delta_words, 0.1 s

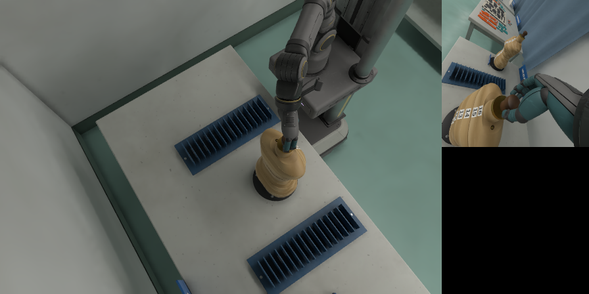R 131 897 364, 0 100 1, -3 1 -100, 32, tips 12 17 105, 18 61 105, 3 62 105. Base. Camera 1302, -6 93 36, 100 6 0

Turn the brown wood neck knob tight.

R up 1 near 1 tipnear 1 ccw 31 tipright 1 open 1t500500500m500500500 B500500500
